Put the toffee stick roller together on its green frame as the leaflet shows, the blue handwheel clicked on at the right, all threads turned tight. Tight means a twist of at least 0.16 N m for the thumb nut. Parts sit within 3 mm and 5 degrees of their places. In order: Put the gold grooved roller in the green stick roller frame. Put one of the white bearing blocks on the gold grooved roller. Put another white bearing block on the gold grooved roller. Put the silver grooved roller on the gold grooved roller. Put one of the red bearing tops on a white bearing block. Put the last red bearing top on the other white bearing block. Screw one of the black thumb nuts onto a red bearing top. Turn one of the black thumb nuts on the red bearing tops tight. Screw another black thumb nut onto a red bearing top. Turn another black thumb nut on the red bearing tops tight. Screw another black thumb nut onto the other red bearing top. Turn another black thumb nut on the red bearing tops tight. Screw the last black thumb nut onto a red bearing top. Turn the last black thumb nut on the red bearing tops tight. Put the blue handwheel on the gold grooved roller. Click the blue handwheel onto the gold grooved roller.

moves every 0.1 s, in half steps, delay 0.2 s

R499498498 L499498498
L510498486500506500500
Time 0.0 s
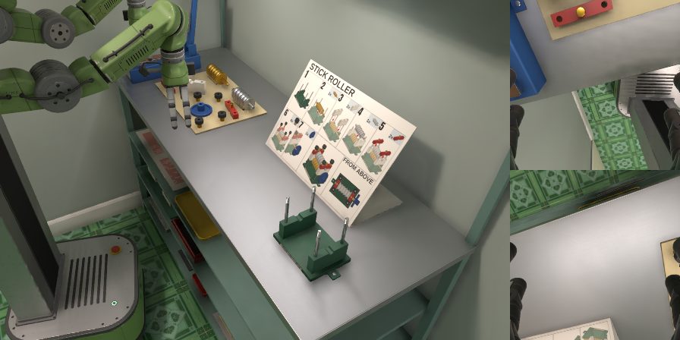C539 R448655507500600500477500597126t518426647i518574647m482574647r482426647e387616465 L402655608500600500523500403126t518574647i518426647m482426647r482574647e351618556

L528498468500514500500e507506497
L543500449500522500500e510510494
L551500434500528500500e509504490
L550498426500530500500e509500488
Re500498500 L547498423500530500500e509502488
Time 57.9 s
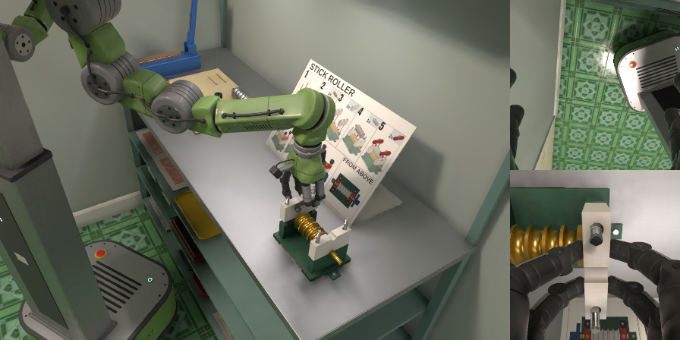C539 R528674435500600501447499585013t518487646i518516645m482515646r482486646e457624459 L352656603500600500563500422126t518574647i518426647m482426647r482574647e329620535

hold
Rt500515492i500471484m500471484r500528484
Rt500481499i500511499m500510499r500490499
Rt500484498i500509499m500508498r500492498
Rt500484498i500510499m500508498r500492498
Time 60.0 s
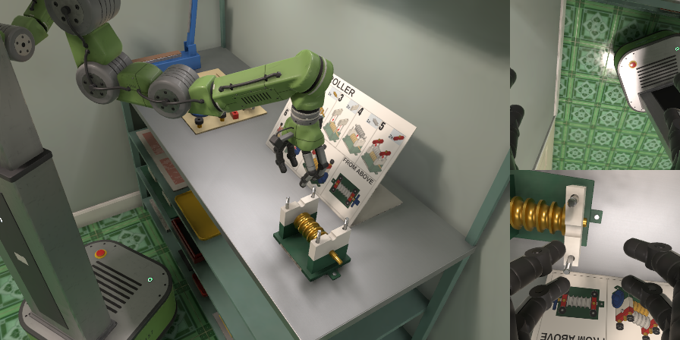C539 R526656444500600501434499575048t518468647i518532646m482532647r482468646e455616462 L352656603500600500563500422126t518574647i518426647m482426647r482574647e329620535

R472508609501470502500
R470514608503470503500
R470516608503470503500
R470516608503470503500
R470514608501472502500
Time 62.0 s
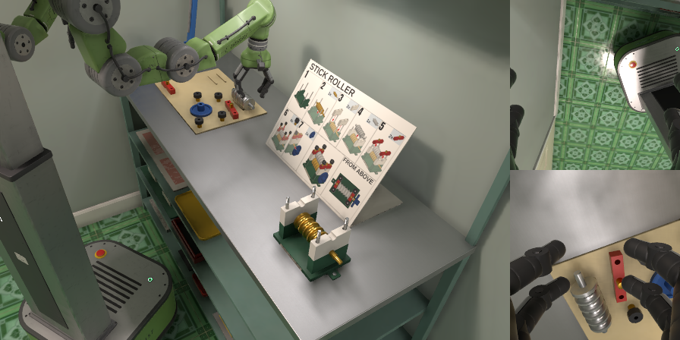C539 R497669561490599496404489476048t518468647i518532646m482532647r482468646e448619508 L352656604500600500563500422126t518574647i518426647m482426647r482574647e329620535

R474520603502472500500
R475524595502476500500e510448570 Le501502502
R482532568504482501500
R488534540504490499500
R494524515504496499500
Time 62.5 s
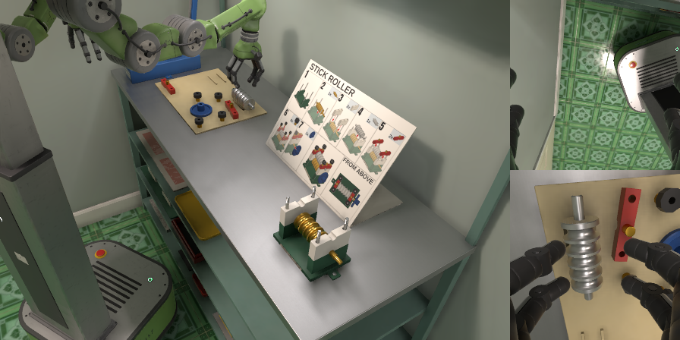C539 R491675587489599492413487453048t518468647i518532646m482532647r482468646e451611528 L352656604500600500563500422126t518574647i518426647m482426647r482574647e328621535

R501506502
hold
hold
R499498498500500500500
hold
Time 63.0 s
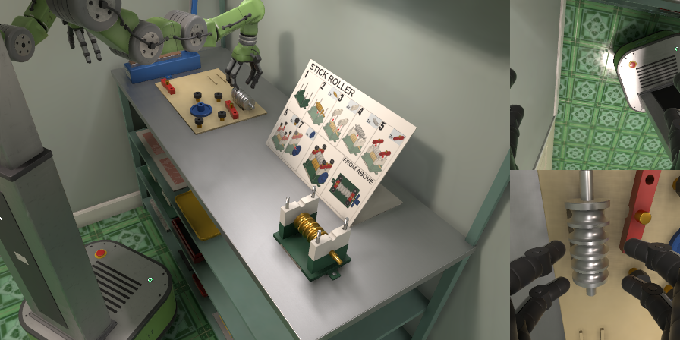C539 R490679591489599494414488450048t518468647i518532646m482532647r482468646e452609532 L352656603500600500563500422126t518574647i518426647m482426647r482574647e328621535

R499510498
R501530494
R501544494
R499550496
R499544498
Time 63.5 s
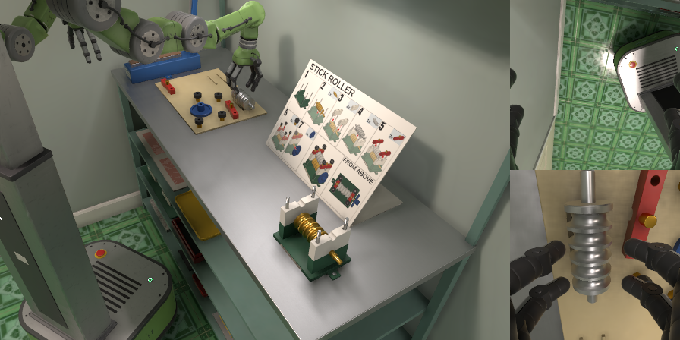C539 R490684591489599493414487450048t518468647i518532646m482532647r482468646e452610532 L352656604500600500563500422126t518574647i518426647m482426647r482574647e329621535

R499532498
R499518498
hold
hold
hold
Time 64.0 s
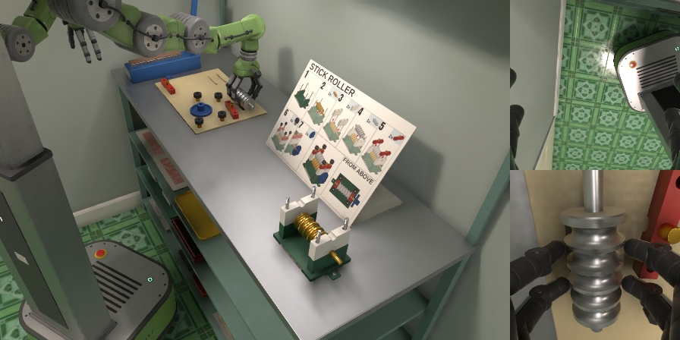C539 R490693591489599493414487450048t518468647i518532646m482532647r482468646e453611534 L352656604500600500563500422126t518574647i518426647m482426647r482574647e328621535

hold
hold
R499500496
hold
R499498496
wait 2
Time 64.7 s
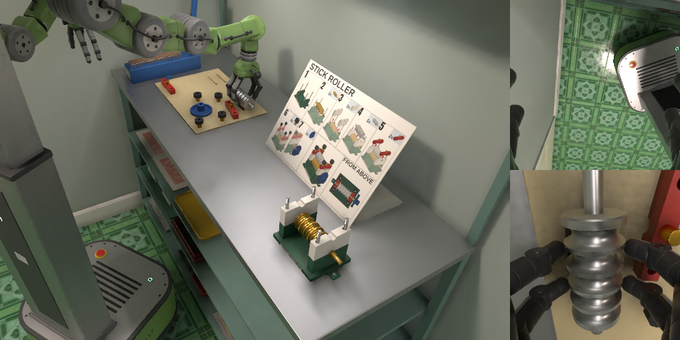C539 R490693590489599494414488450048t518468647i518532646m482532647r482468646e453611533 L352656604500600500563500422126t518574647i518426647m482426647r482574647e329621535

Rt500503500i500497500m500497500r500503500
Rt500505500i500495500m500495500r500505500
hold
Rt500505500i500495500m500495500r500505500
Rt500499500i500501500m500499500r500501500
Rt500513496i500480494m500481494r500519494
Rt500527489i500462483m500462483r500537483
Rt500530488i500459481m500460481r500539481
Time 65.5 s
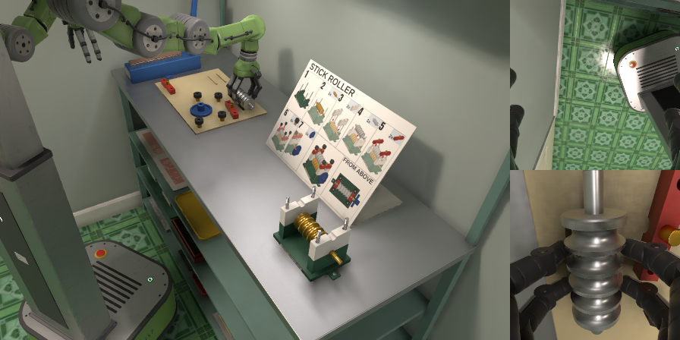C539 R490693590489599494414488450040t518472647i518529647m482528647r482472647e453611533 L352656604500600500563500422126t518574647i518426647m482426647r482574647e328621535

R499494498t501522491i500469486m500467485r500533485
R499488498m500468485
R499478498
R499462498
R497450497
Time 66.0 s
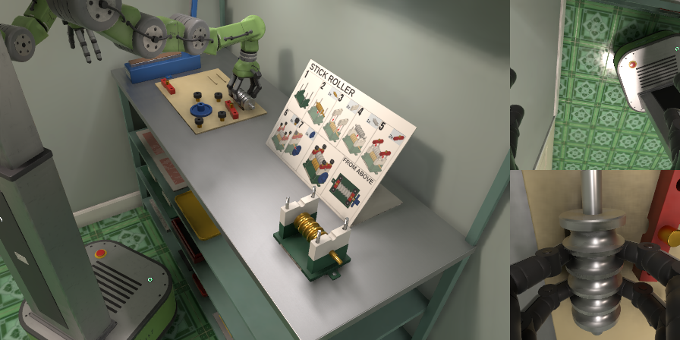C539 R490693590489599494414487450029t518477645i518522645m482522645r482478645e453612533 L352656604500600500563500422126t518574647i518426647m482426647r482574647e328621535

R499440498t501525489i500465483m500464481r500537481
R499440498t501528486i500461479m500460477r500541477
R497460497t501531483i500458475m500456473r500544473
hold
Rt500531484m500456474
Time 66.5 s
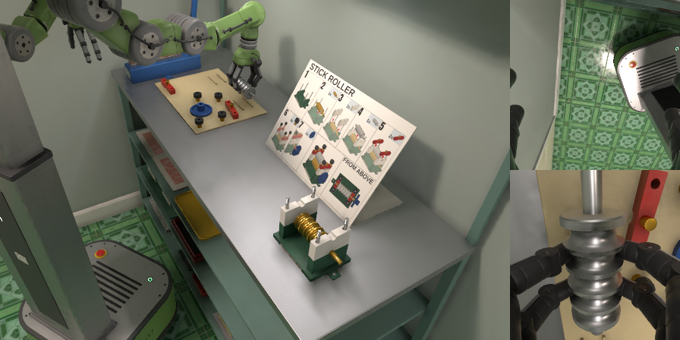C539 R490681590490599494414488450029t518478645i518522645m482522645r482478645e452610531 L352656604500600500563500422126t518574647i518426647m482426647r482574647e328621535

R500496500i500457475r500543474
hold
hold
R504482474
R512468449
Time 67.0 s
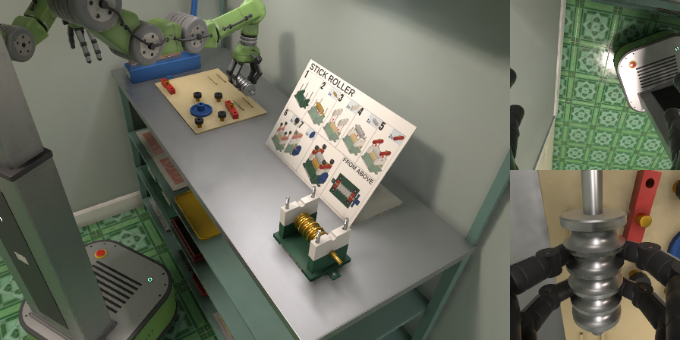C539 R490679590489599494414487450028t518478645i518522645m482522645r482478645e452610532 L352656604500600500563500422126t518574647i518426647m482426647r482574647e328621535

R518466424500500498500
R523470403
R525474393500500500500
R528474391500500500500
R528476391500500498500
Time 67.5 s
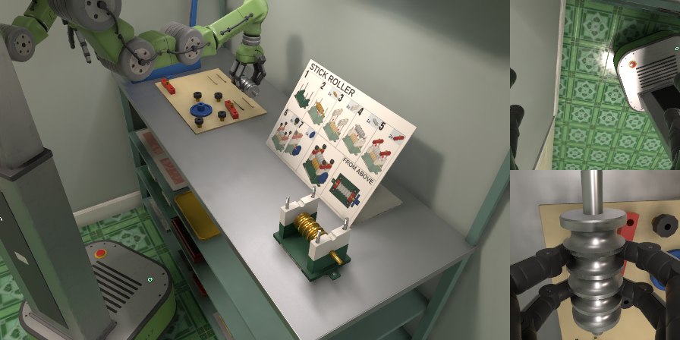C539 R494674576491599494414489450028t518478645i518522645m482522645r482478645e450614520 L352656604500600500563500422126t518574647i518426647m482426647r482574647e328621535

R528476391
R528476391
R528476391498500500500
R528476391500500498500
R528476391
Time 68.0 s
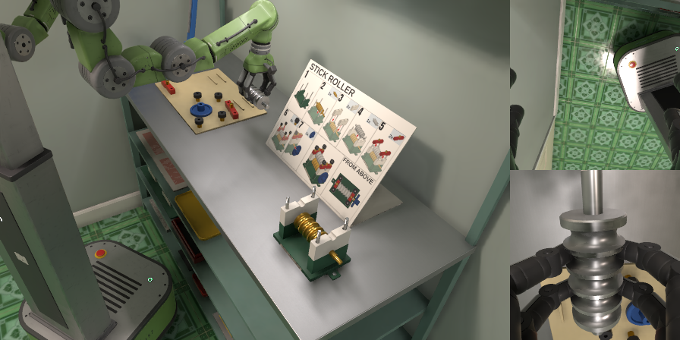C539 R502668547492600496414491450028t518478645i518522645m482522645r482478645e446616503 L352656604500600500563500422126t518574647i518426647m482426647r482574647e329621535

R528476391
R528476390499500498500
R528476391
R528476391500500498500
R528476391e508498465
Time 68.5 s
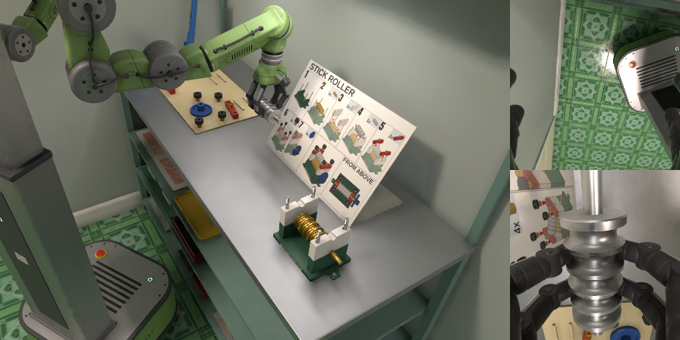C539 R510662519494600497414493450028t518478645i518522645m482522645r482478645e444614490 L352656603500600500563500422126t518574647i518426647m482426647r482574647e329621535

R526478391e512498468
R526482391500502498500e514496466
R528482390e516494467
R528488391499500498500
R528488391499500498500
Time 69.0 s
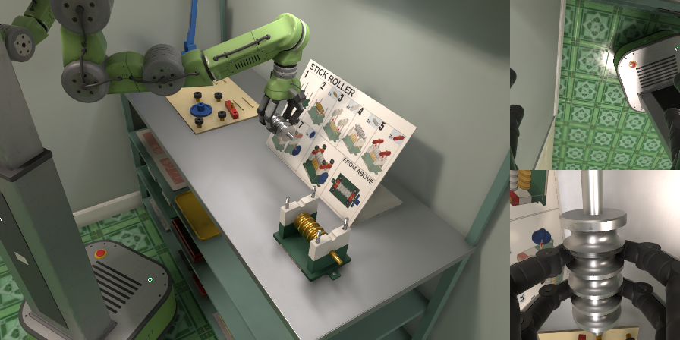C539 R518657490495600499413495450028t518478645i518522645m482522645r482478645e446613480 L352656603500600500563500422126t518574647i518426647m482426647r482574647e329621535

R526492391500500498500
R526494391501500496500
R526496391
R526498391
R528502391501500496500
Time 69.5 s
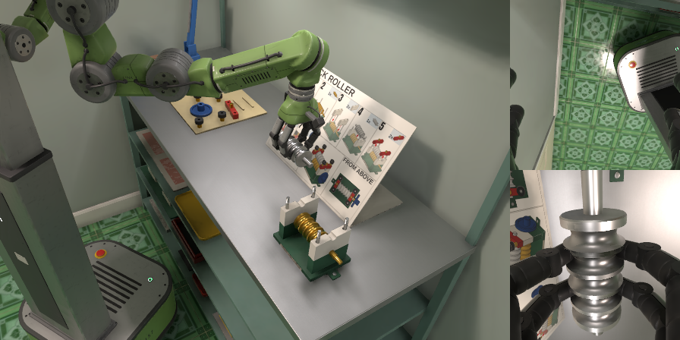C539 R526656461497600500413497450028t518478645i518522645m482522645r482478645e453610470 L352656603500600500563500422126t518574647i518426647m482426647r482574647e329621535

R528504391
R525510395499500496500
R523518405499500496500
R516528432t501530485m500456473
R507532461
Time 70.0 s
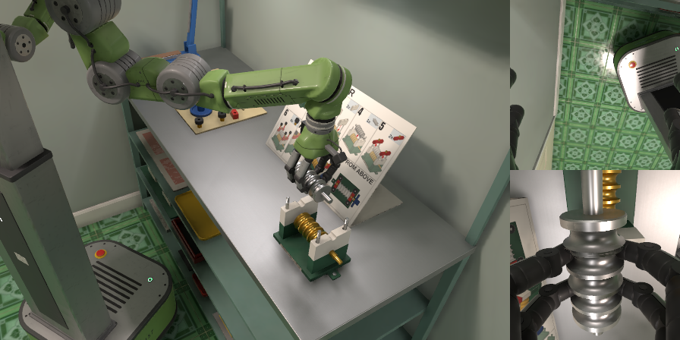C539 R533658432498600501413499450028t518478645i518522645m482522645r482478645e463608457 L352656603500600500563500422126t518574647i518426647m482426647r482574647e329621536

R502522484
R499506498
hold
R498496501500500498500
hold
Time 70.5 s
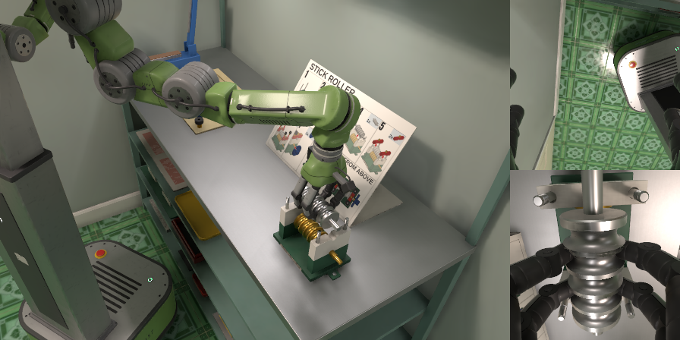C539 R536665421499600501413499450028t518478645i518522645m482522645r482478645e466609451 L352656603500600500563500422126t518574647i518426647m482426647r482574647e329621536

hold
hold
hold
R495494503
hold
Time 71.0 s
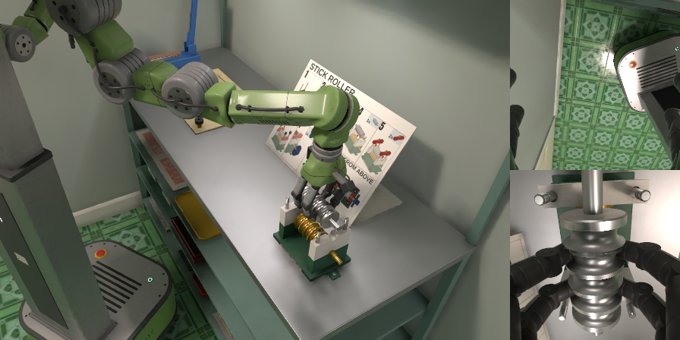C539 R536665421500600501413500450028t518478645i518522645m482522645r482478645e466609451 L352656603500600500563500422126t518574647i518426647m482426647r482574647e329621536

hold
hold
R496510499
R496522501500498500500
R496528501
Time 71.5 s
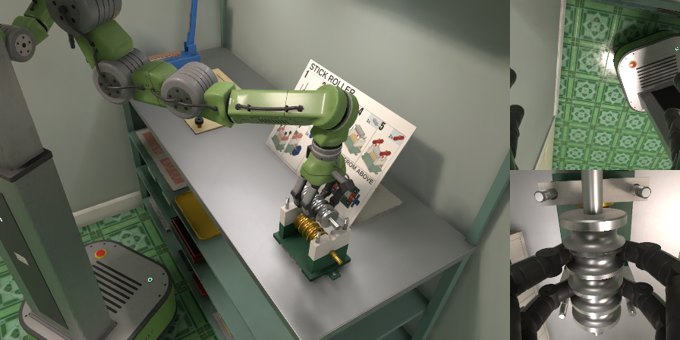C539 R536665422500600501413500450028t518478645i518522645m482522645r482478645e465609451 L352656603500600500563500422126t518574647i518426647m482426647r482574647e329621536

R498524500
R498526500
R498522500
R496514499
R496502499
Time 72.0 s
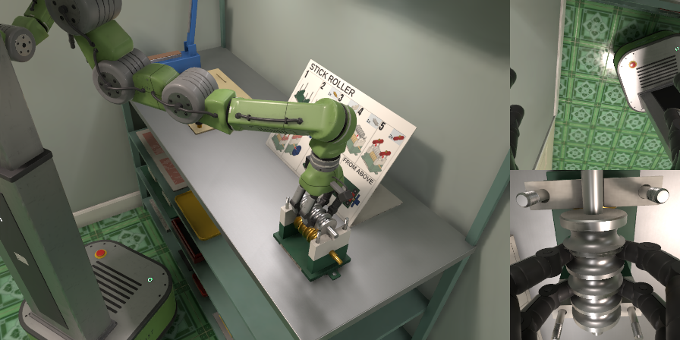C539 R536672422499600501414500450028t518478645i518522645m482522645r482478645e465613452 L352656603500600500563500422126t518574647i518426647m482426647r482574647e329621536

hold
hold
Rt500491500i500498498m500496498r500503498
Rt500475500i500514501m500514501r500486501
Rt500474500m500515501
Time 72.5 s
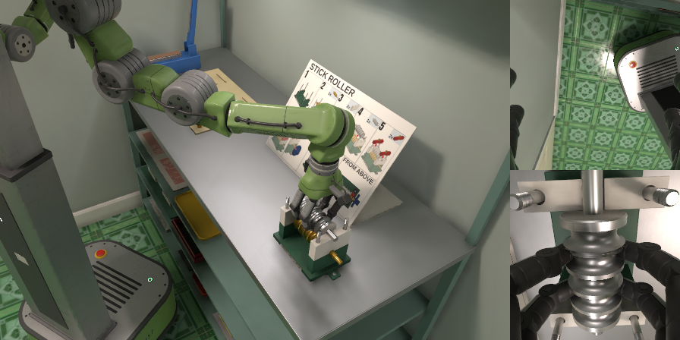C539 R536674422500600501414500449028t518478645i518522645m482522645r482478645e465614452 L352656603500600500563500422126t518574647i518426647m482426647r482574647e329621536

Rt500473498i500517501m500517501r500484500
Rt500496500i500516500m500517500r500485500
R498500500t500507501i500509500m500508500r500492500
Rt500512503i500502501m500502501r500498501
Ri500497501m500497501r500502501
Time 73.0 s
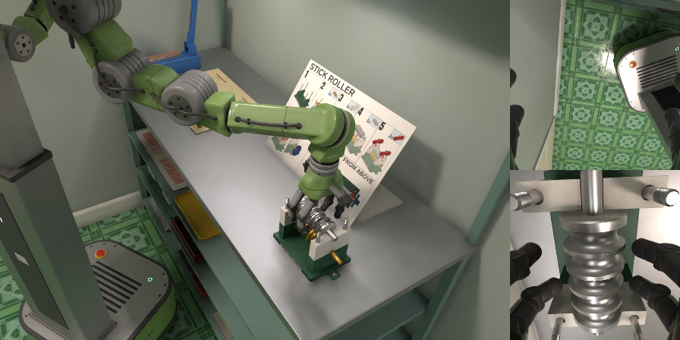C539 R536675422499600501414500449075t518450644i518541646m482542646r482459645e465614452 L352656603500600500563500422126t518574647i518426647m482426647r482574647e329621536

Rt501503501m500496501
hold
Rr500501500
hold
R496492499t500503500i500497500m500497500r500503500
R496470501t500508500i500492500m500492500r500508500
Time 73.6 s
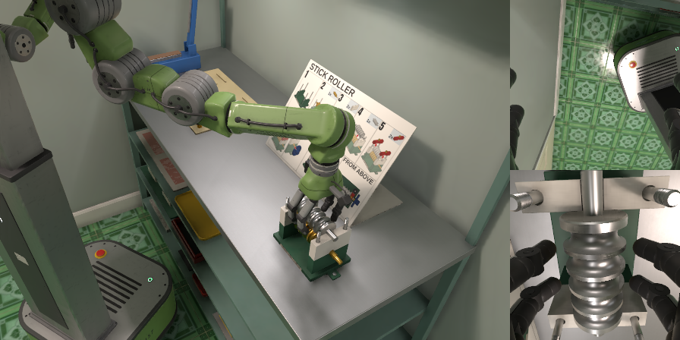C539 R536675422499600501414500449064t519460647i518540646m482539647r482460646e465614452 L352656603500600500563500422126t518574647i518426647m482426647r482574647e329621536

R495446505502500500500t500512500i500488500m500488500r500512500
R485430527507500504500t500508500i500492500m500493500r500508500
R473428551511500507500t500510497i500486497m500485496r500514497
R464444574513500507500t500502500i500498500m500497500r500501500
R458462589512500509500t500504499i500495499m500495499r500504499
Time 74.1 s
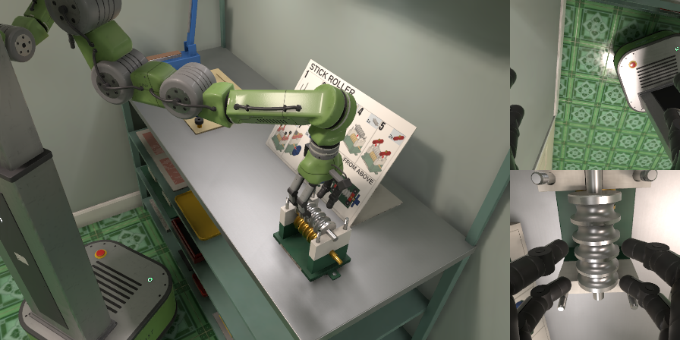C539 R534663426498600504414500450043t519471647i518530647m482530647r482470646e464610452 L352656603500600500563500422126t518574647i518426647m482426647r482574647e329621536

R455480596512500509500t500514497i500481495m500482495r500518495
R454492598512500509500t500500501i500500501m500501501r500500501
R454498598512498509500i500504502
R454502600512498509500i500511503m500511503
R454506600511500507500
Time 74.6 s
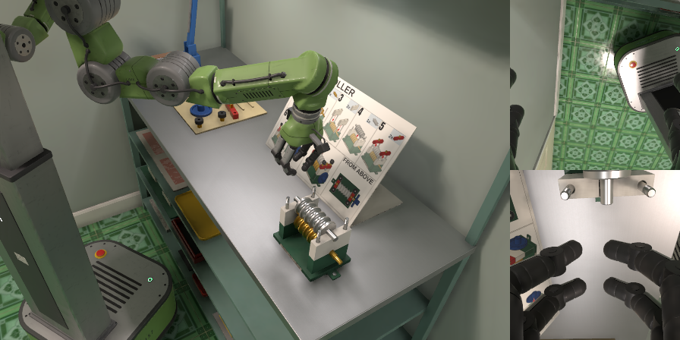C539 R523656450493599513414500450021t519480645i518517645m482517645r482482644e456608461 L352656604500600500563500422126t518574647i518426647m482426647r482574647e329621536

R456510599511500507500
R458516599509500506500
R458520599509500506500
R458522599509500506500
R460526598507500506500
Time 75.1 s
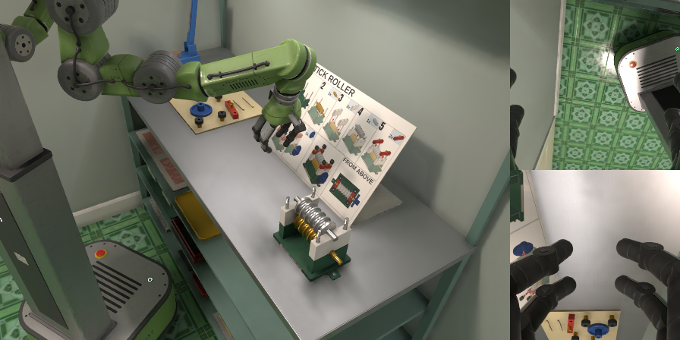C539 R512659477488597521414500449036t519474647i518526647m482526647r482474646e446612471 L352656603500600500563500422126t518574647i518426647m482426647r482574647e329621535

R462530598507500504500
R465532596
R465534595505500503500
R465534596505500503500
R465532596506500501500e485532521
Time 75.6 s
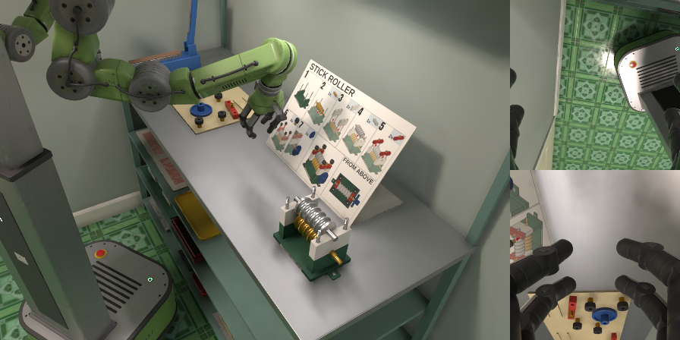C539 R503667504485595526414500449036t519474647i518526647m482526647r482474646e438622478 L352656603500600500563500422126t518574647i518426647m482426647r482574647e329621535

R463530596506500501500
R459526595
R457520597504500501500
R455514596504500501500
R453508596504500501500
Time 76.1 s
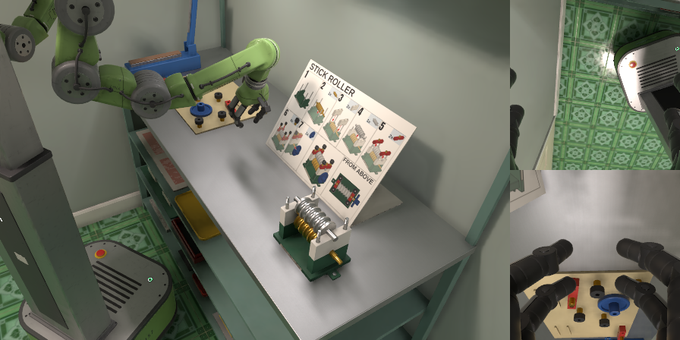C539 R493675530483594528414499449036t519474647i518526647m482526647r482474646e434631484 L352656603500600500563500422126t518574647i518426647m482426647r482574647e329621535

R449502595
R445498592
R440494589504500501500
R435494585
R431494582
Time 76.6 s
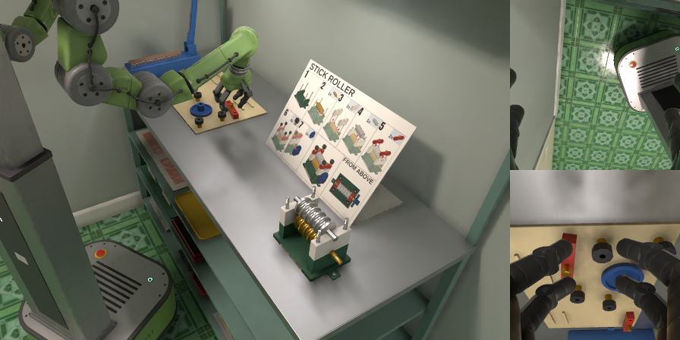C539 R479677556482594529414499449036t519474647i518526647m482526647r482474646e432635491 L352656604500600500563500422126t518574647i518426647m482426647r482574647e329621535

R428494579
R424494577
R421496574
R419496573
R419494571
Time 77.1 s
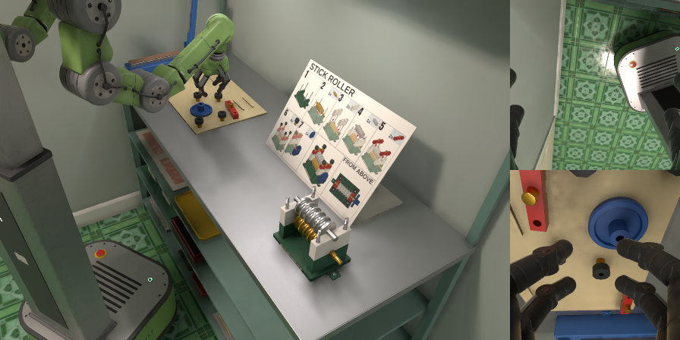C539 R460676578481594530414499449036t519474647i518526647m482526647r482474646e429636498 L352656604500600500563500422126t518574647i518426647m482426647r482574647e329621535

R420494569
R418496569
R418498569
R418500569
R420504567
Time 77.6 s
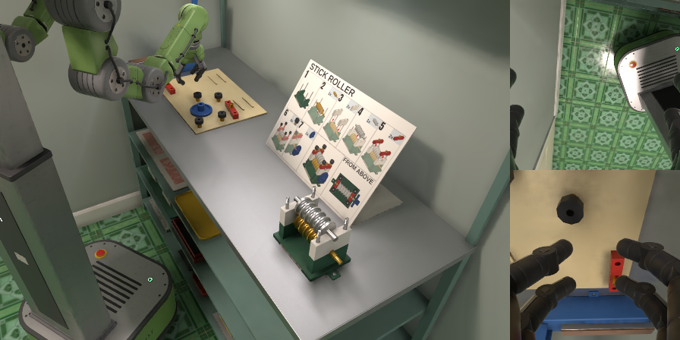C539 R439675598482594530414499449036t519474647i518526647m482526647r482474646e424636508 L352656604500600500563500422126t518574647i518426647m482426647r482574647e329621535

R426510563
R446520545
R467528527
R485520511
hold
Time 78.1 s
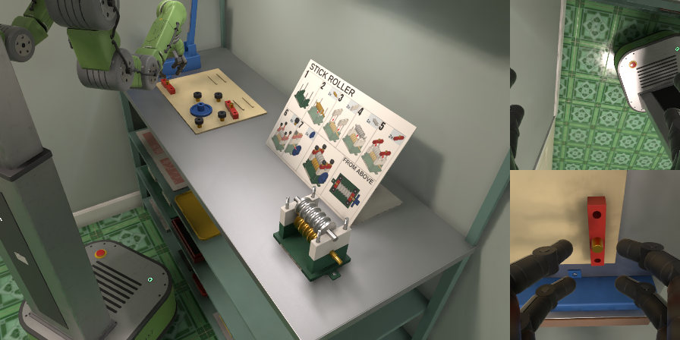C539 R420679613481594530414499449036t519474647i518526647m482526647r482474646e419633519 L351656604500600500563500422126t518574647i518426647m482426647r482574647e329621535

hold
R502498499502500500500
hold
R501510496
R501528494
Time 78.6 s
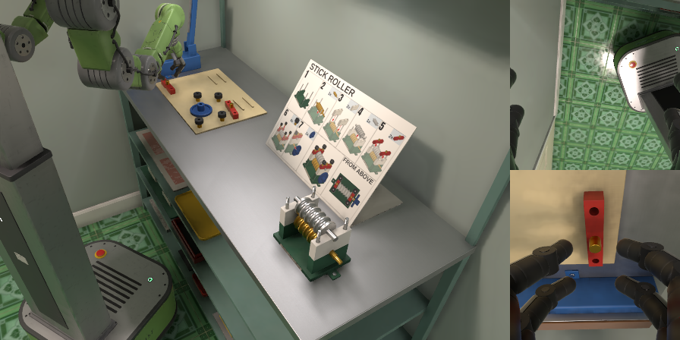C539 R419681614481593531414500449036t519474647i518526647m482526647r482474646e418634520 L352656604500600500563500422126t518574647i518426647m482426647r482574647e329621535

R501542494
R503544497
R501538496
R500526498
R500516498
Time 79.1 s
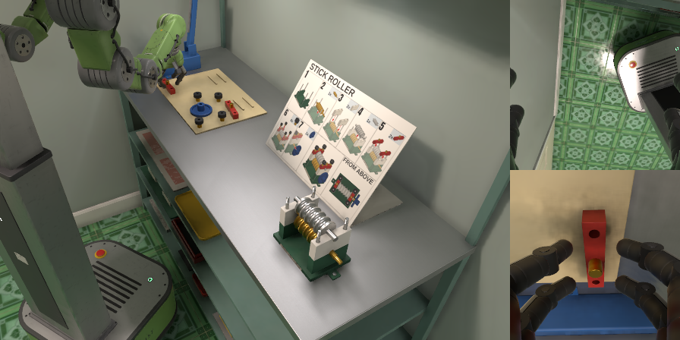C539 R420690614481593531414500449036t519474647i518526647m482526647r482474646e418636519 L352656604500600500563500422126t518574647i518426647m482426647r482574647e329621535

hold
hold
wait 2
R500500498
R503500497
hold
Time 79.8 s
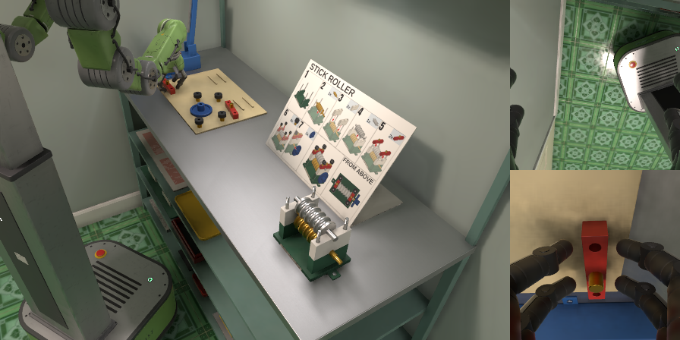C539 R420693614481593531414500449036t519474647i518526647m482526647r482474646e418637518 L352656604500600500563500422126t518574647i518426647m482426647r482574647e329621535

hold
hold
R499498498t500506500i500495500m500495500r500505500
R496498499
Rt500506500i500495500m500495500
Rt500506500i500495500m500495500r500505500
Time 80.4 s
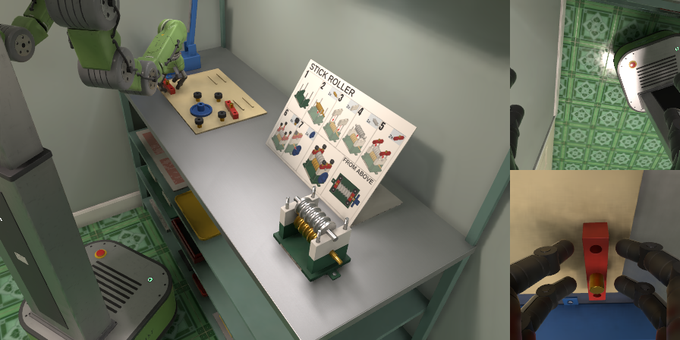C539 R420693614481593531414500449031t519477647i518524647m482524647r482476647e418637518 L352656604500600500563500422126t518574647i518426647m482426647r482574647e329621535

R500492498t500506500i500495500m500495500r500505500
R500482498t500506500i500495500m500495500r500505500
R501470496t500506500i500495500m500495500r500505500
R499458496t500500499i500499500m500495500r500505500
R499450498i500501500m500495500r500505500
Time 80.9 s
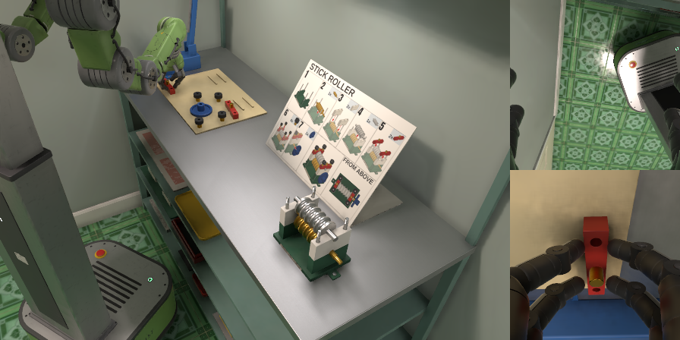C539 R420691614481593531414500449018t519484647i518518647m482518647r482482647e418637518 L352656604500600500563500422126t518574647i518426647m482426647r482574647e329621535

R500452498m500495500r500505500
R500468500m500495500r500505500
Ri500501500m500495500r500505500
Rm500495500r500505500
Rm500495500r500505500
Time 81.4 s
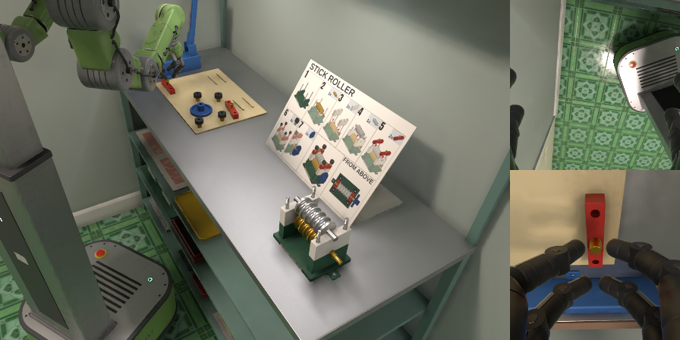C539 R420680614481593531414500449017t519485646i518518647m482510647r482490647e418634519 L351656604500600500563500422126t518574647i518426647m482426647r482574647e329621535

Rt500508497i500487495m500488494r500511494
Rt500522490i500468484m500471481r500529482
Rt500503501i500496501m500498500r500502500
Rt500498503i500503504
Rt500498503i500504504m500500501r500501501
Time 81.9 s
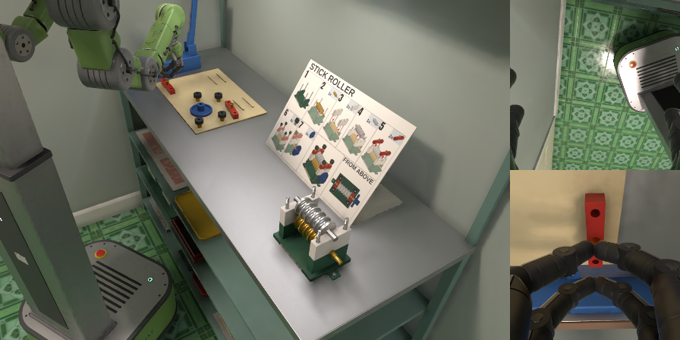C539 R420681614481593531414500449000t519494643i518505642m482505646r482495646e418634519 L352656604500600500563500422126t518574647i518426647m482426647r482574647e329621535

Rt500492501i500507501m500510499r500491499
Rt500483500i500511500r500491499
Ri500511500m500509499r500491499
Rt500490500i500513501m500512500r500488500
Rm500511500r500488500
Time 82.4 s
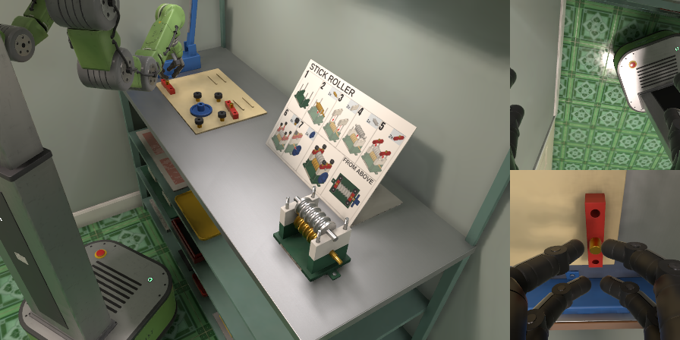C539 R420681614481593531414500449019t519480647i518515646m482514646r482487646e418634519 L352656604500600500563500422126t518574647i518426647m482426647r482574647e329621535

hold
Rm500505500
hold
hold
hold
R499518496500502500500
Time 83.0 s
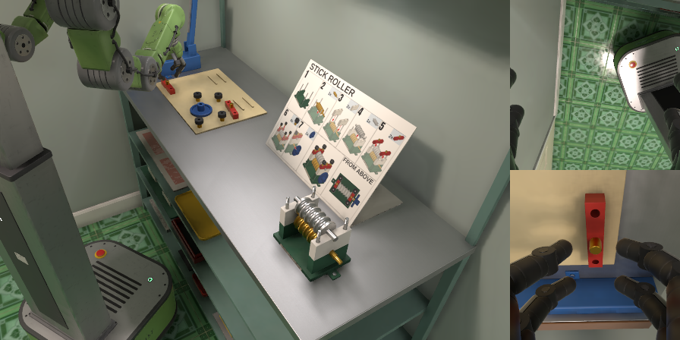C539 R420681614481593531414500449036t519474647i518526647m482526646r482474646e418634519 L352656604500600500563500422126t518574647i518426647m482426647r482574647e329621535

R499538496500504500500
R499546496
R500542498
R500534498
R500524498
